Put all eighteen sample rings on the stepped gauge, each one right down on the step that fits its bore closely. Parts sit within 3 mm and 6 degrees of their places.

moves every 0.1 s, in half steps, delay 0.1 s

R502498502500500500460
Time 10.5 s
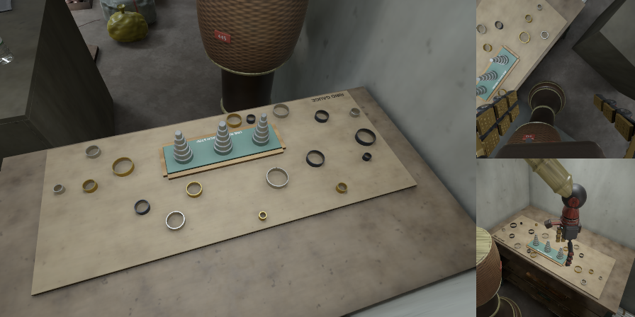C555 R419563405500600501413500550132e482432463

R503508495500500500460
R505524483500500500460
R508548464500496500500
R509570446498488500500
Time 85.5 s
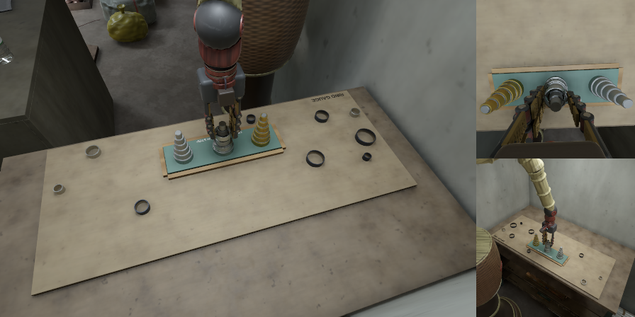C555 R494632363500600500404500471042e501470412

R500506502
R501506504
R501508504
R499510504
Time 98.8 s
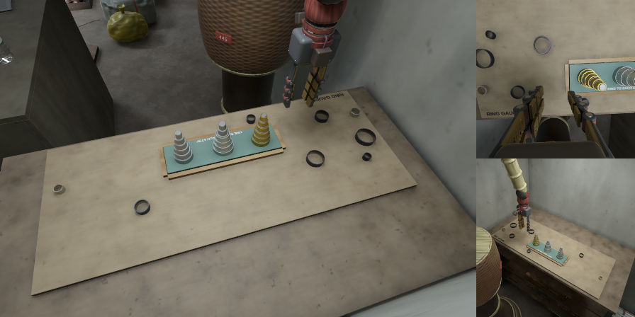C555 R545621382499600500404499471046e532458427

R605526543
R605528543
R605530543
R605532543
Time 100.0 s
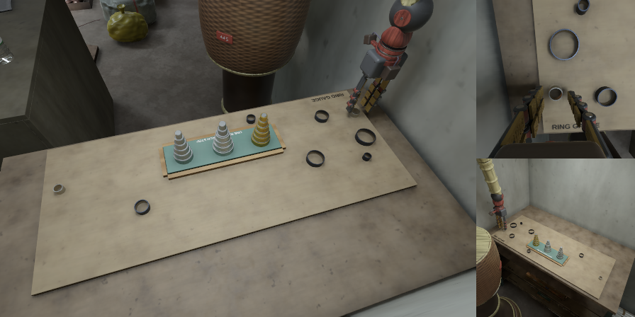C555 R596645401499600500404499471046e569478430

hold
hold
hold
R500510502500500500473
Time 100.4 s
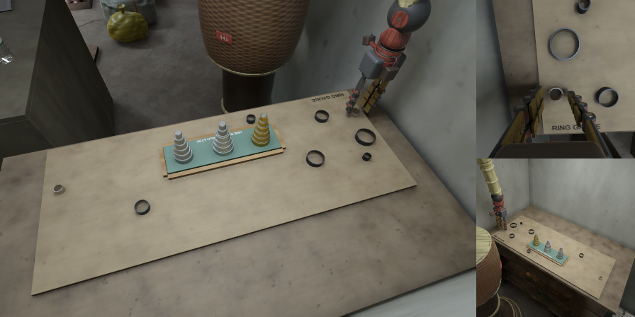C555 R596645401500600500404500471046e569478430

R498522502
R498522502
R500512500
hold
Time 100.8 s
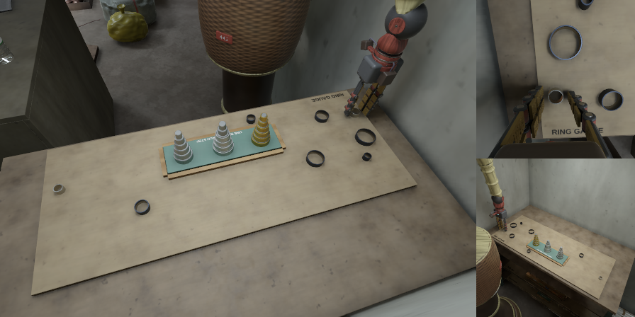C555 R596649401500600500404500471045e570481429

R499498504
hold
hold
hold
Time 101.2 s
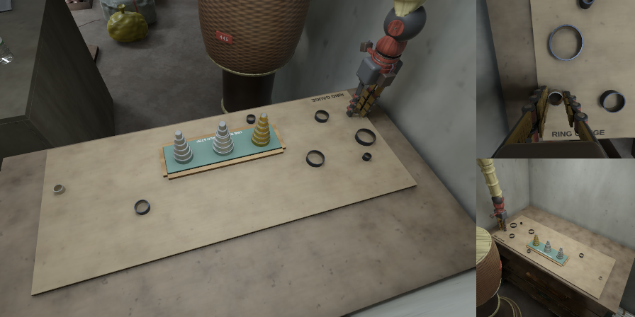C555 R596650401500600500404500471029e570482429

R498494502
R496476501
R492452499
R476426492
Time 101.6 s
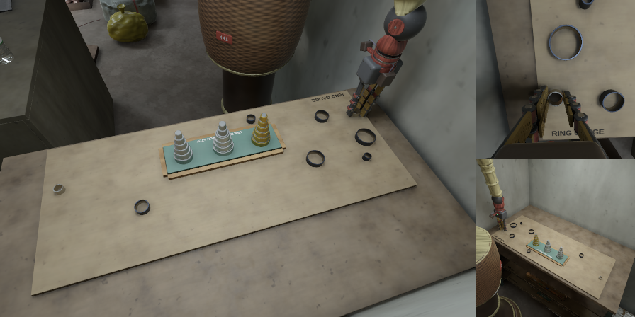C555 R596648401500600500404500471028e570481429

R455412487
R433414477
R418430471
R405448465
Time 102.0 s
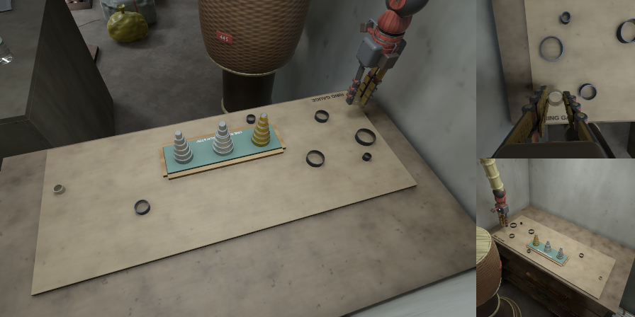C555 R587632398501600500404500471028e559467432

R400460462
R398470460
R394476463
R392480463
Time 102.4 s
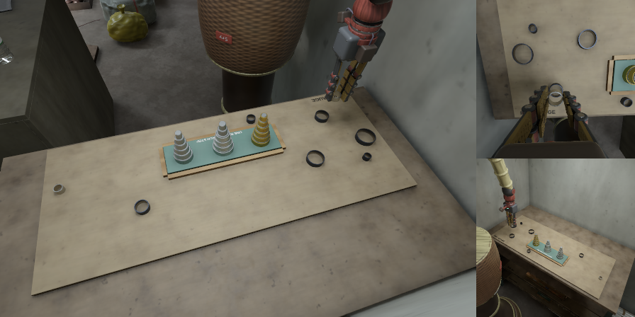C555 R567624390501600500404501471028e545460430

R392482463
R394480461
R394480461
R392480461
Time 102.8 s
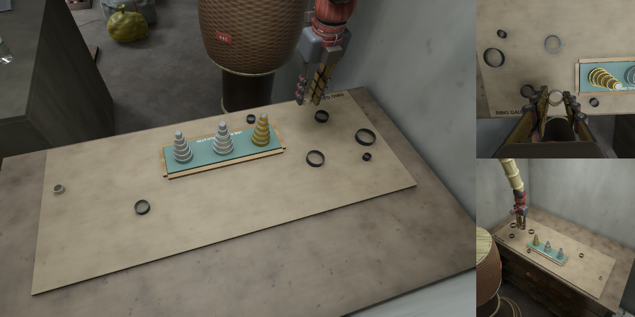C555 R546620382501600501404501471028e531457428

R392482461
R394482461
R394484461
R392486461
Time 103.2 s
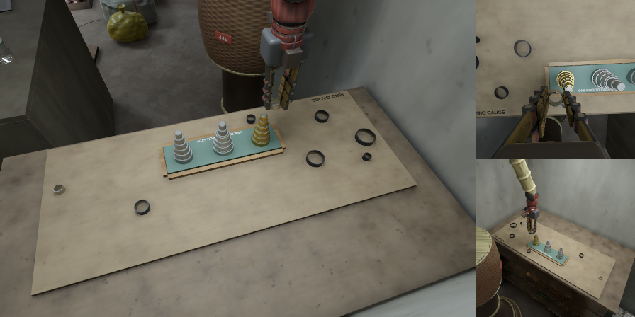C555 R524617374501600500404501471028e518456425

R392490461
R401498466
R416510469
R442518479
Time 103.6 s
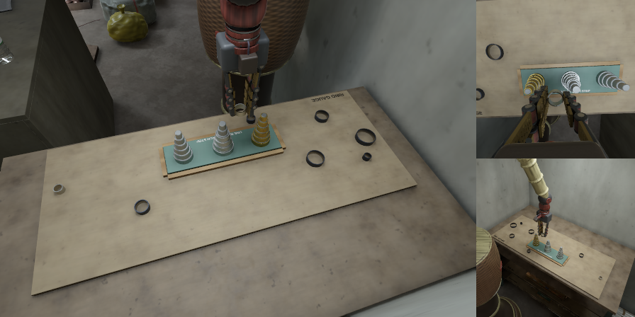C555 R503615366501600501404501471028e506457423

R468522489
R488514498
R496504503
hold
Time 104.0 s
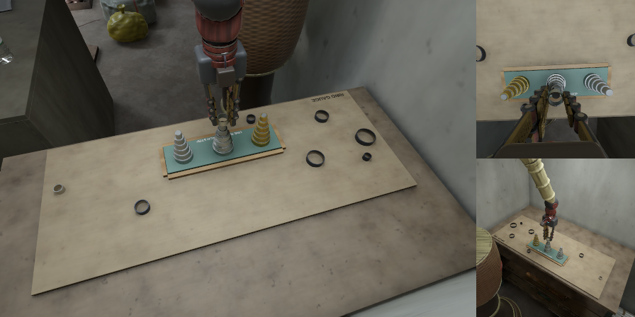C555 R494619363500600501404500471028e502461419

hold
R498510502
R498524502
R498526502
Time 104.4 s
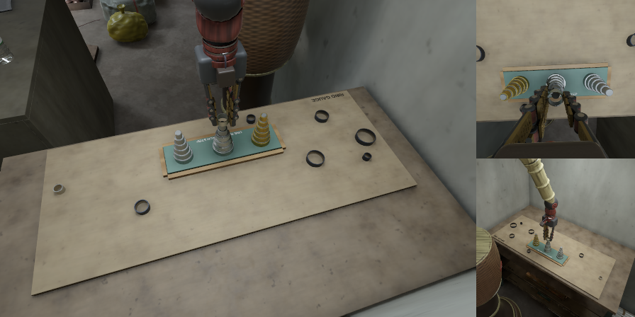C555 R494620363500600500404500471028e502462418

R498516500
R498508502
R501506506
R501506504
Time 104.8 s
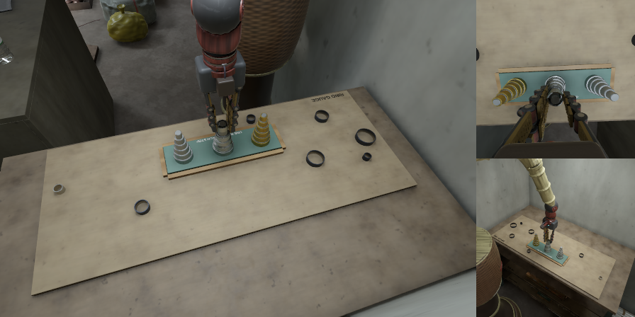C555 R494625362500600500404500471028e501465416

R500508502
R498510502
R498512502
R498510502
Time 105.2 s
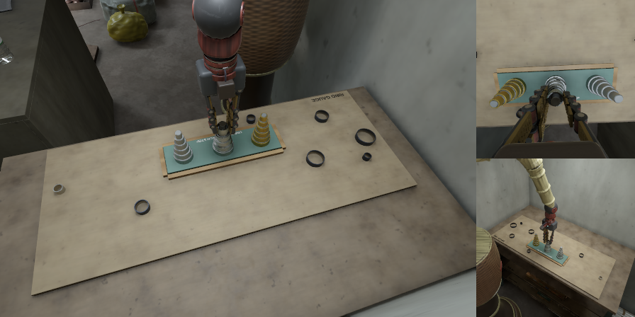C555 R494627363500600501404500471028e501467415

R500508502
hold
hold
R499498504500500500511
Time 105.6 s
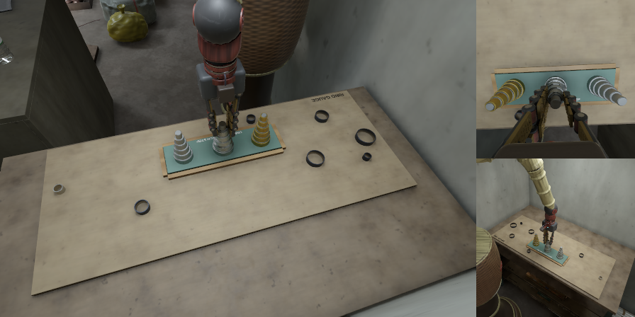C555 R494629363500600500404500471028e501468414

hold
hold
hold
R500498502
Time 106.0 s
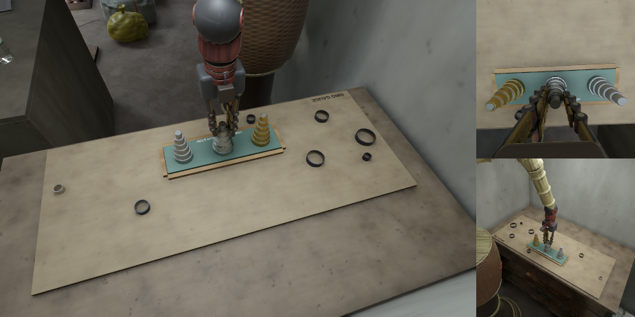C555 R494629363500600501404500471030e501468414

hold
R500492502
R499474504
R498452502
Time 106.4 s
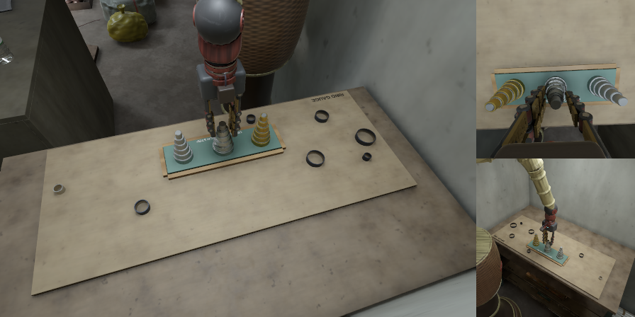C555 R494629363500600501404500471040e501468414

R494428501
R486416500
R462428490
R438454482500500500500
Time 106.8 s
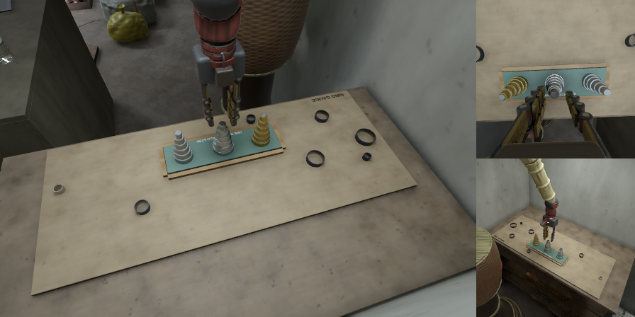C555 R493617362500600500404500471040e502460420

R414488472
R399508466
R395520467
R395522469
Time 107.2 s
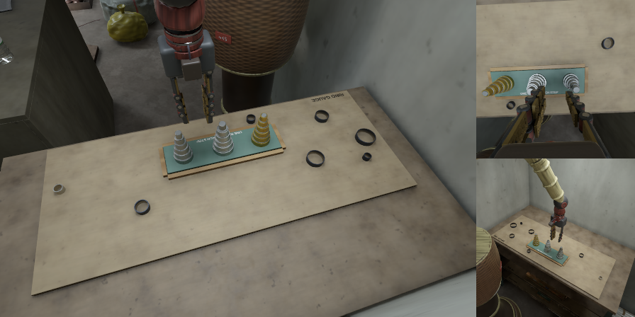C555 R477612357500600500404500471040e493461420

R398522470
R395520469
R395520469
R395522467
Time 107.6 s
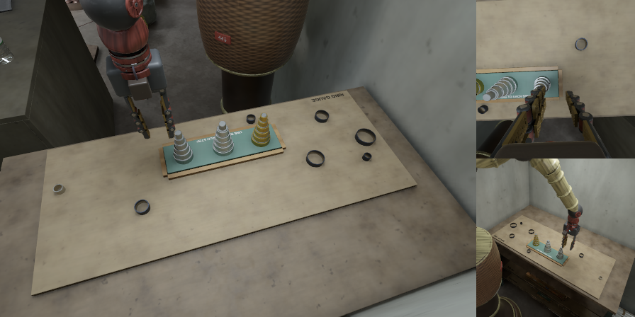C555 R455618350501600501404501471040e481469414

R397522466
R397522468
R397522468
R395524469
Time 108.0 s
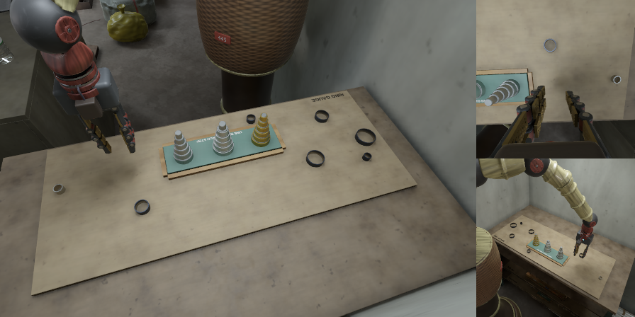C555 R434623342501600501404501471040e469481410

R397524466
R399528468
R402536470
R406544471
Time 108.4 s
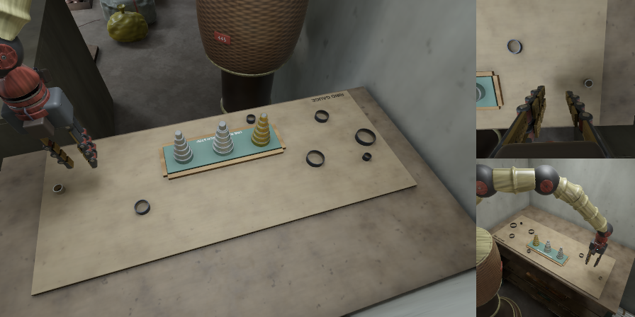C555 R412629335501600501404501471040e457496406

R423554476
R442558483
R468550491
R487534496
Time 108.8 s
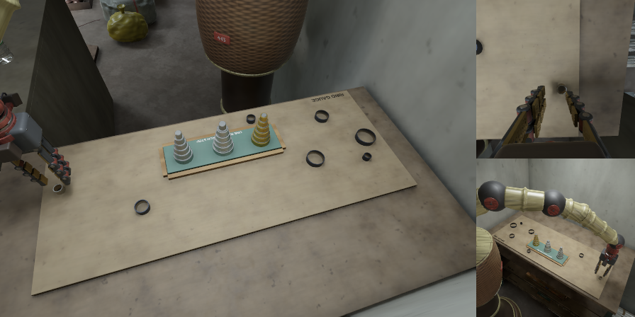C555 R395640330501600501404501471040e448517404

R498514500
R502502502
hold
hold
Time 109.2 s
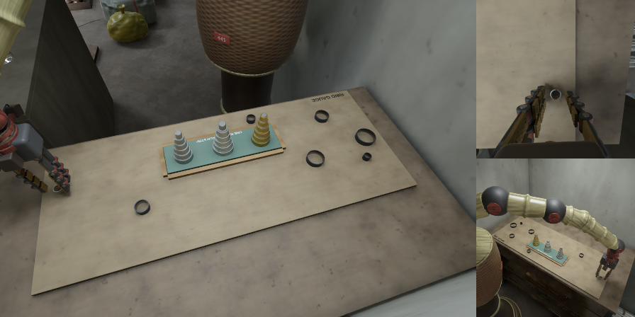C555 R393645329500600500404500471040e447522403

hold
hold
R503496504
R505496503
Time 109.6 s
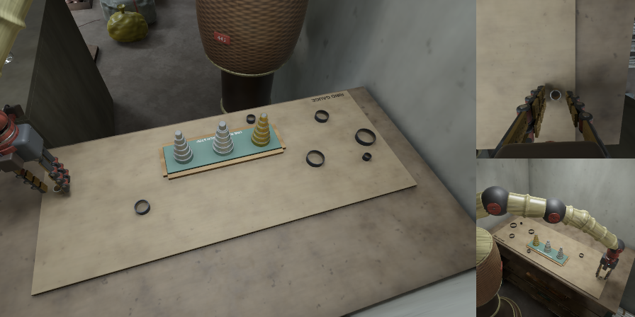C555 R393645329500600500404500471040e447522403

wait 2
R503496504
hold
R501502504500500500473
R499514506
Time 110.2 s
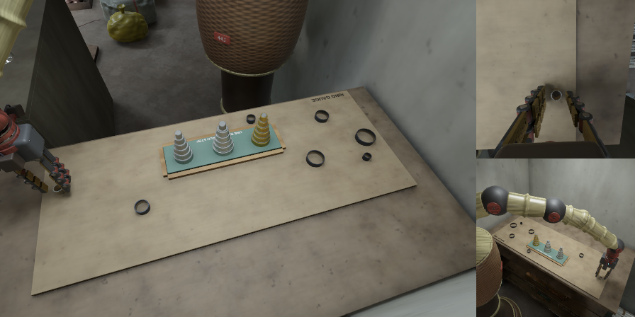C555 R393645329500600500404500471040e448522403

R499522506
R500516502
R502506502
R503498504
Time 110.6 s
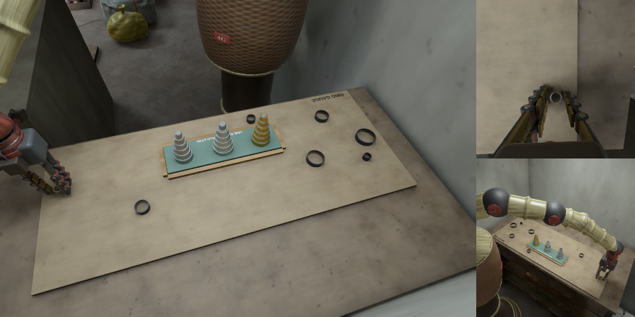C555 R393649329500600500404500471027e447526403

hold
hold
hold
hold
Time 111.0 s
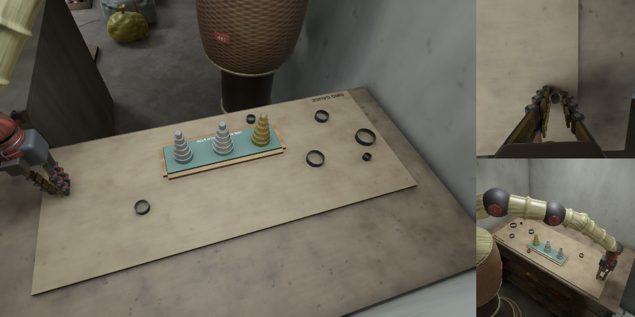C555 R393650330500600500404500471021e447526403

R503486504
R505466505
R517440507
R539418514
R560414522
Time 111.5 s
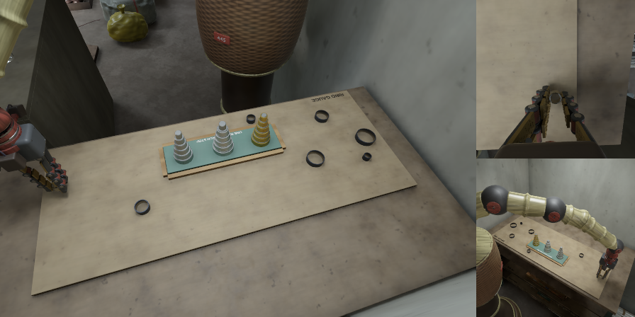C555 R394644330500600500404500471021e448519404

R580424529
R593444533
R597456535
R601466536
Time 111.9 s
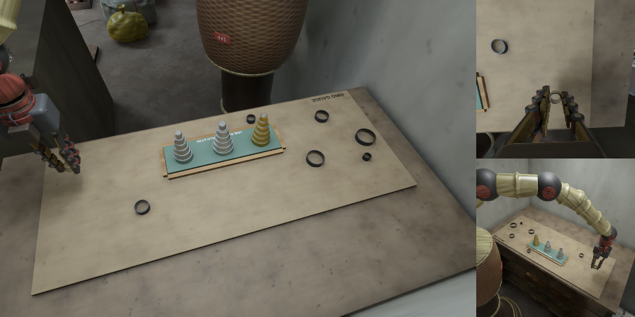C555 R409629335499600499404499471021e457496407

R604472538
R604474538
R604476538
R604476538
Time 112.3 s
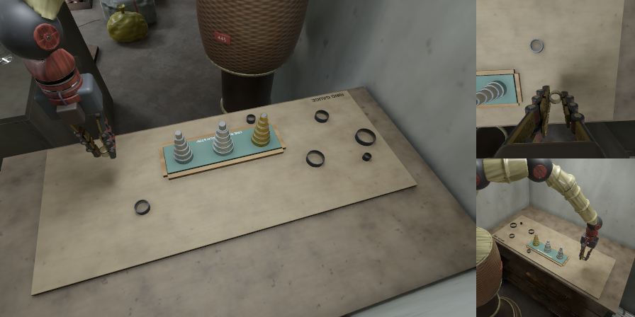C555 R431623342499600500404499471021e468481410

R604476538
R602476538
R602476538
R604478538
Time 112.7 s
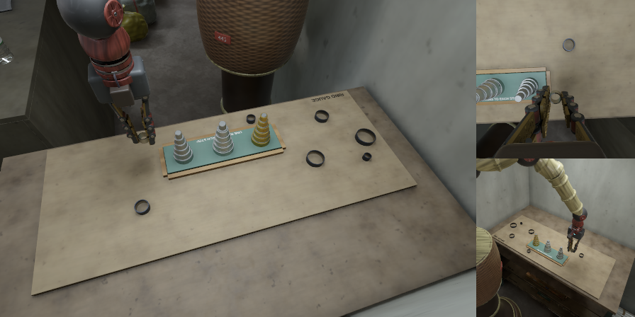C555 R452619349499600500404499471021e480470414

R604478538
R604480538
R604482538
R597490537
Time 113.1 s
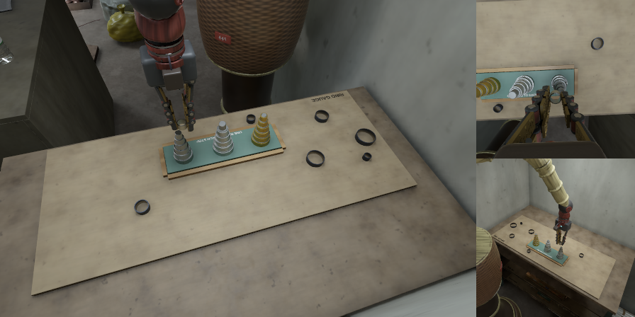C555 R474615356499600500404499471021e492462419

R588500532
R567512525
R541520515
R517518507
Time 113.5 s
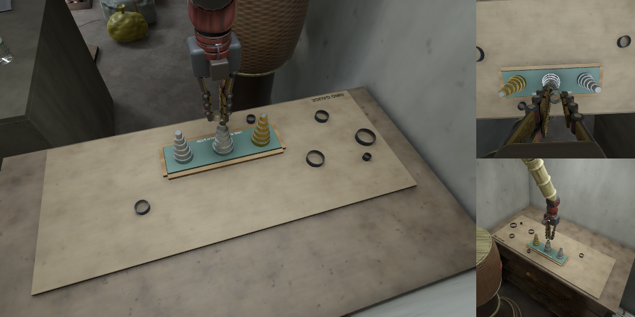C555 R492615362499600500404499471021e502459421

hold
hold
hold
hold
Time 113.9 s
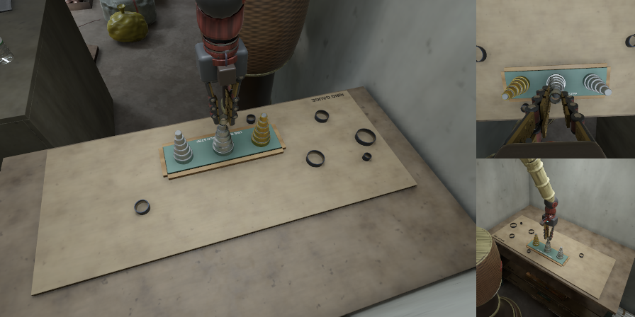C555 R495618362500600500404500471021e502460420

R501496504
hold
R499498504
hold
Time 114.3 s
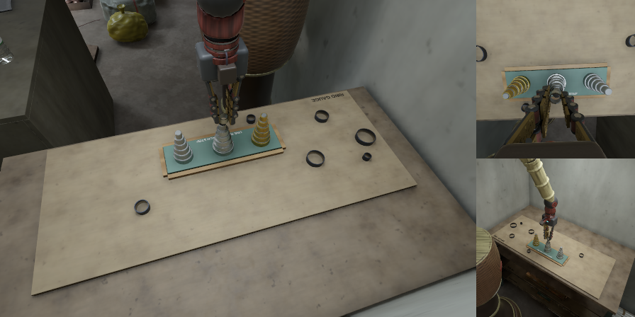C555 R495618363500600500404500471021e503460420

hold
hold
R496498503
R496500503
R496506503
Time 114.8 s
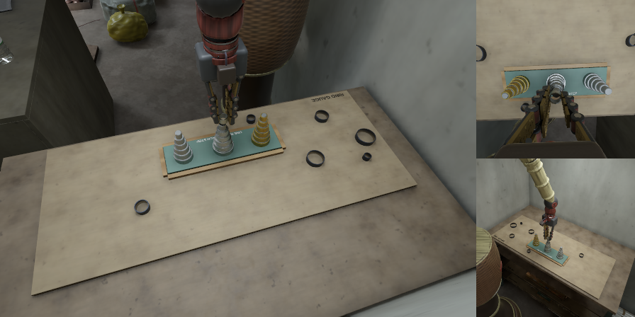C555 R494618363500600500404500471021e502460420

R499508504
R499508504
R498506502
R498508502
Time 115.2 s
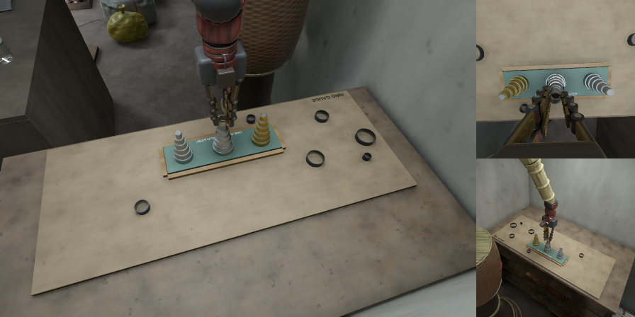C555 R494620363500600500404500471021e502462419

R500508502
R500510502
R500512502
R501512504
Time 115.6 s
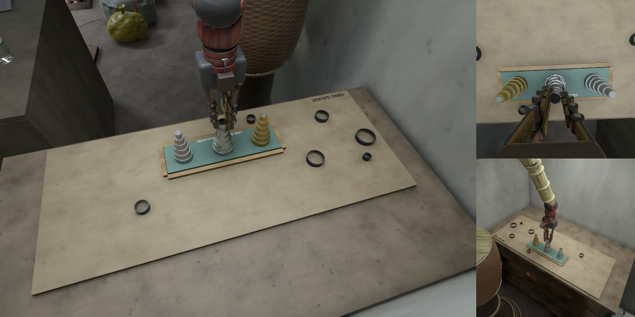C555 R494623363500600500404500471021e502463418

R501508504
hold
hold
R500498502500500500540
R500498502500500500540
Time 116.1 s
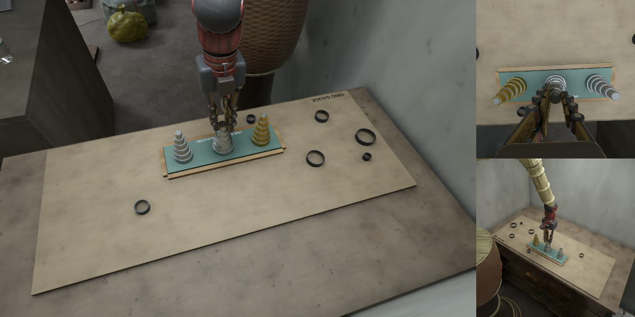C555 R494625363500600500404500471021e502465416

R500498502500500500540
R500498502500500498540
R499496504498500498540
R497496505498500500538
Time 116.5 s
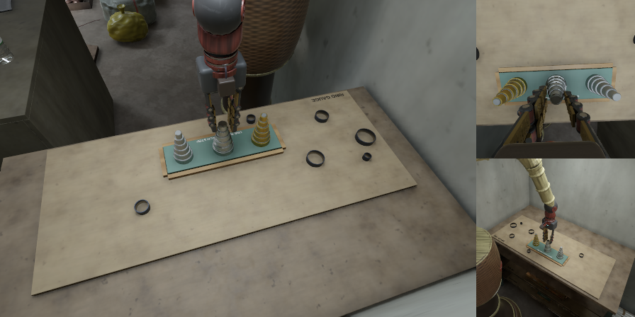C555 R494625363500600500404500471038e502465416

hold
R500496502500500500500
R500496502
hold
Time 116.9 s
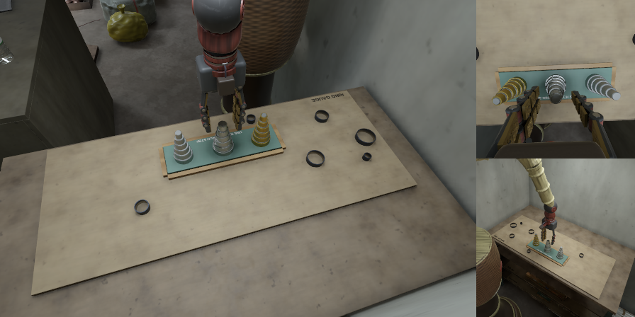C555 R494625363500600500404500471063e502465416

R498496502
hold
R500492502
R505476503
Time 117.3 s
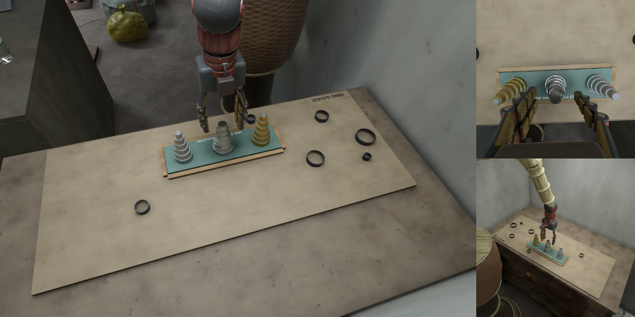C555 R494625363500600500404500471072e502465416

R513458504
R536446508
R563448514
R590466517
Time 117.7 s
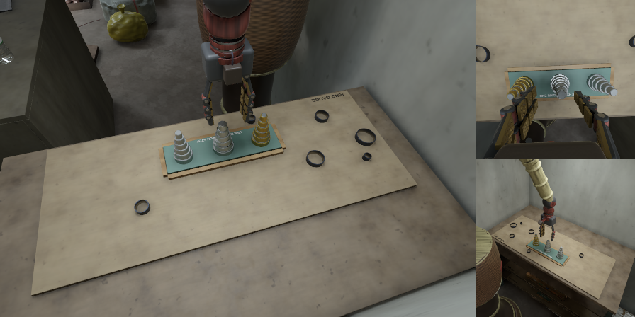C555 R499617364500600500404500471072e504460420

R604486517
R608504518
R608512516
R607520519
